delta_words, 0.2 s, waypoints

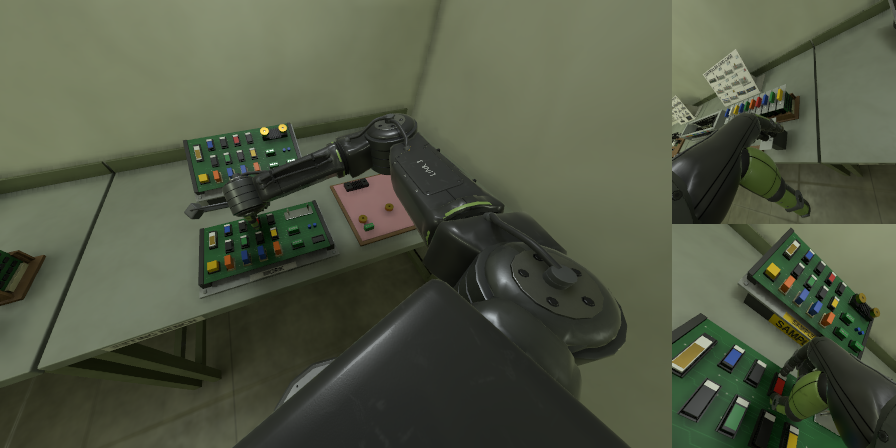R -228 487 413, -3 100 5, -34 -6 94, 16, tips 15 26 124, 15 68 125, 6 45 63, -10 43 56, -22 41 51. L -551 261 32, 1 100 0, 74 -1 -67, 96, tips 15 12 123, 21 -106 124, 4 -106 125, -13 -107 122, -28 -104 102. Base. Head -36 51. Camera 524, 0 77 63, 100 0 0

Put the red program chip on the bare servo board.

R down 6 close 15t500509499i501492498m500499500r500500500l500500500 L right 0 tipaway 0 B500500500
